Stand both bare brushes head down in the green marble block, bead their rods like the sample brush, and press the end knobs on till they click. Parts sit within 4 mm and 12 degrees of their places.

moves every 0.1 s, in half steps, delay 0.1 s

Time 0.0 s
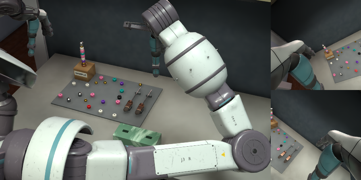C537 R518691540500600499526501596119t521486652i530630654m506630655e572708450 L410689574500600500473500404119t521513652i530370654m506370654e302689562

hold
B495498500
B484493500
B469486500
B457480499
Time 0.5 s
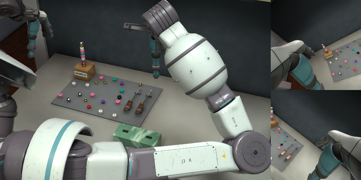C537 R519691535500600498526502596119t521486652i530630654m506630655e573708444 L411690569500600499473499404119t521513652i530370654m506370654e303689556

B451477499
B453478499
B462482500
B476488500
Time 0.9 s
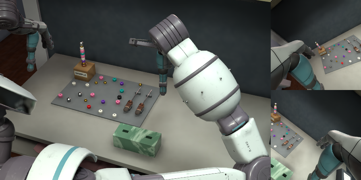C537 R523690511500600500527500596119t521486652i530630654m506630655e576708422 L415688546500600500472500404119t521514652i530370654m506370654e307689535

hold
hold
hold
hold
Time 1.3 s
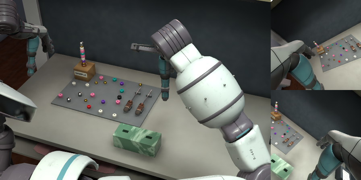C537 R523691511500600499527501596119t521486652i530630654m506630655e577708420 L415689545500600500473500404119t521514652i530370654m506370654e307689533

hold
hold
hold
hold
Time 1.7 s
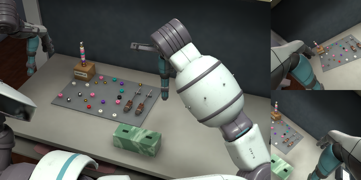C537 R523690510500600499527501596119t521486652i530630654m506630655e577708420 L416689544500600500472500404119t521514652i530370654m506370654e307689533

hold
hold
hold
Li499500500m500503500
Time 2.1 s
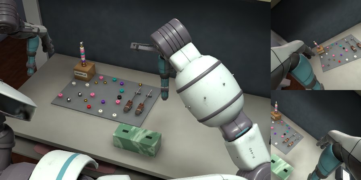C537 R523690510500600499527501596119t521486652i530630654m506630655e577708420 L416689545500600500472500404119t521514652i530370654m506370654e307689533

Li497500500m500524497
Li494500500m501558479
Li493500499m502567450
Lm502546446
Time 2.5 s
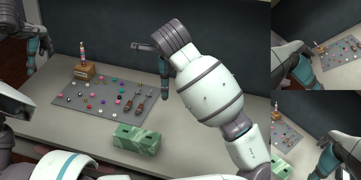C537 R523690510500600499527501596119t521486652i530630654m506630655e577708420 L416689545500600500472500404093t521514652i524372653m507429631e307689533

Lm502517463
hold
Lm500500495
Li499501500m500500498
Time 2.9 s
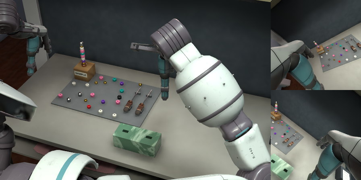C537 R523690510500600499527501596119t521486652i530630654m506630655e577708420 L416689545500600500472500404083t521514652i522374654m509446594e307689533

R510500494e505488476 L497502503495500498500t500496501i499504500e485494495
R524500486e514472445 L490506506488498492500t500493501i500507500e466488481
R537498478e516470429 L482508509479498485500t500490501i500507499e446484468
R539498475 L476512510473496481500t500490501i500507499e437490463
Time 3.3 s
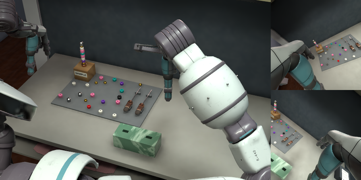C537 R528690508500600499527501596119t521486652i530630654m506630655e579704411 L414690545505600492473493404071t522506653i521384655m508446593e301686530

R539500475 L472516511467496479500t500490500i500507499e442514465
R541502479 L474518511465496478500t500489500i500508500e448532469
R539502480 L475518508464496476500t500489500i500510500
R535500479 L476518504465494478500t500490500i500511500
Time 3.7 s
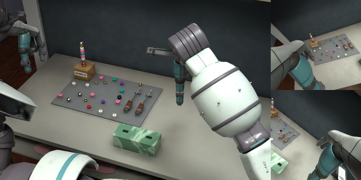C537 R536691503500600499527501596119t521486652i530630654m506630655e580701398 L409693546520593468473474407053t522493653i521394655m508446593e290691523

R524498486 L478516498465494478500t500490500i500511500
L480518498463496478500t500490500i501511500
L481516497464496480500t500490500i501510500
L481516497464494480500t500491500i501511500
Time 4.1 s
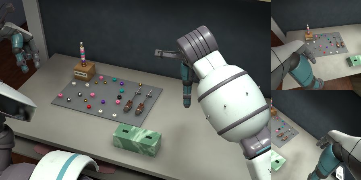C537 R539690501500600499527501596119t521486652i530630654m506630655e580699393 L406696545534578447471455416033t522481653i522408655m509446593e283698518

L484514493466494480500t500490500i501510500e474536474
L485512491466494480500t500490500i500505500e477538475
L488510492464494480500t500494500i500501500
L489512494464492480500t500493498i501509498m500500498
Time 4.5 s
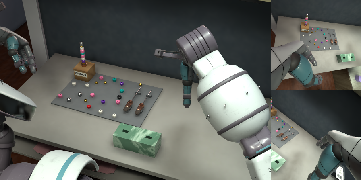C537 R539690501500600499527501596119t521486652i530630654m506630655e580699393 L403697543546556432467439428018t522470654i523417655m509446593e278705513

L491510495464492480500t500499500i500502500m499500500
L493508494465492482500t500497500m500500501
L496506495465490482500t500494499i500504499m501500500
L500508496465490482500t500501500i500499500m501500500
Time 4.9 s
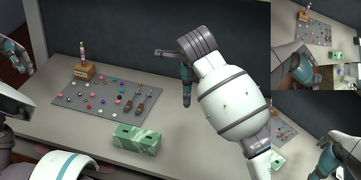C537 R539690501500600499527501596119t521486652i530630654m506630655e580699393 L402698541557531424463427443012t522465653i523420654m509446593e274710507

L503508497465488482500t500501500i500498500
L504506498465488482500t500501501m499500501
L507506501465486482500
L510506504465484484500t500499500
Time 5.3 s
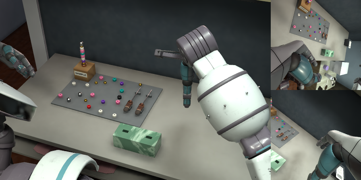C537 R539690501500600499527501596119t521486652i530630654m506630655e580699393 L404698541566503425457419459013t522465653i523419654m508446593e271715503

L513508505466484486500
L516508507466484486500e488512481
L520510507466482486500
L523510508464480487500
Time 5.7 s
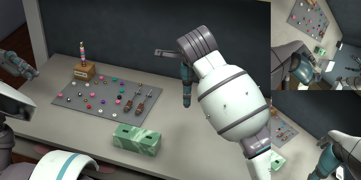C537 R539690501500600499527501596119t521486652i530630654m506630655e580699393 L407698543573479435453415475012t522465653i523419654m508446593e268718499

L523512508465480488500
L523512510465480488500
L528512510465480488500
L530514509466480490500
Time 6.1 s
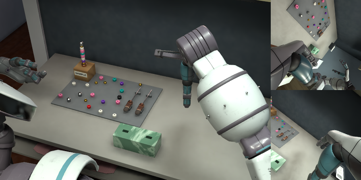C537 R539690501500600499527501596119t521486652i530630654m506630655e580699393 L413700545578458454449415490012t522465653i523419654m508446593e267722496

L530514509466480490500
L530514509466480490500
L530512509466480490500
L531512507466480490500e500510496
